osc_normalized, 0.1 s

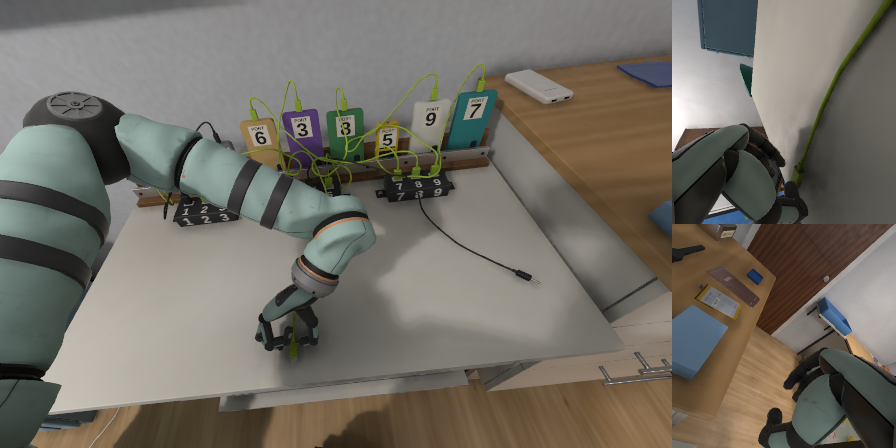R 445 -327 215, 0 0 -100, -1 -100 0, 15, tips 14 20 91, 14 59 92, 6 36 62. L 324 154 12, -54 -22 -81, 38 -92 -1, 11, tips 14 -22 90, 14 -56 91, 5 -37 61. Base. Head 16 33. Camera 234 24 438, 61 23 -76, 26 -96 -8

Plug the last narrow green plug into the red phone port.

[0.000, 0.000, 0.000, 0.000, 0.000, 0.000, 0.62, 0.000, 0.000, 0.000, 0.000, 0.000, 0.000, 0.000, 0.000, 0.000, -0.002, 0.001, -0.022, 0.000, 0.000, 0.000, 0.78, 0.000, 0.000, 0.000, 0.000, 0.000, 0.000, 0.000, 0.000, 0.000, 0.000, 0.000, 0.000, 0.000, 0.000]
